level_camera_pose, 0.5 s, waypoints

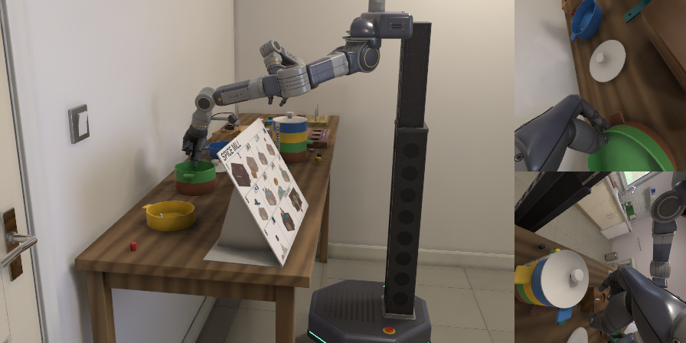R 72 363 2176, -33 89 -31, 68 -1 -73, 27, tips 15 17 124, 15 76 126, 6 43 74, -10 40 66, -21 39 59. L -219 525 1866, -21 91 -36, 20 -32 -92, 1, tips 16 -33 125, 25 -49 125, 6 -50 124, -10 -43 56, -22 -42 51. Base. Camera 596, 0 28 96, 100 0 0
R518591794467589469568499427027t500500500i500500500m500500500r500500500l500500500 L445631717479591464520468408001t500500500i500500500m500500500r500500500l500500500 B500500500

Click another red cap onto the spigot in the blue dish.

R497598815455589494512500401028r500500499 L445623717479591463520467408055t499527500i501467500m500470502r500501504l500502504
